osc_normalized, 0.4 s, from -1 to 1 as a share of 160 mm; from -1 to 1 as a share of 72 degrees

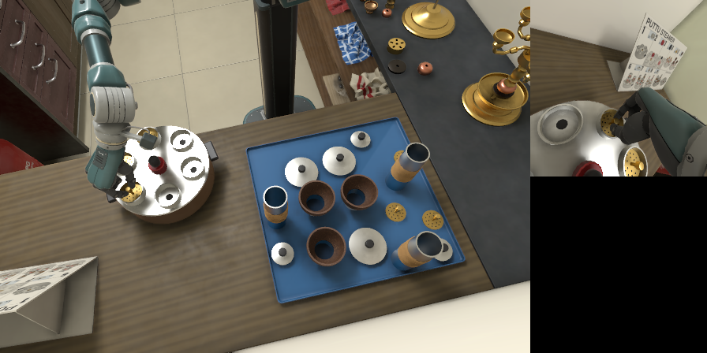R 410 -603 121, 2 2 -100, 57 -82 0, 1, tips 15 34 124, 16 56 125, 7 45 63, -10 43 56, -22 42 51. Base. Camera 825 -373 811, -41 12 -90, 37 93 -5

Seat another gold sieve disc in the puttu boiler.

[0.001, 0.001, 0.134, 0.000, 0.000, 0.000, 1.00, 0.000, 0.000, 0.000, 0.000, 0.000, 0.000, 0.000, 0.000, 0.000, 0.000, 0.000, 0.000, 0.000, 0.000, 0.000, 0.000, 0.000, 0.000]
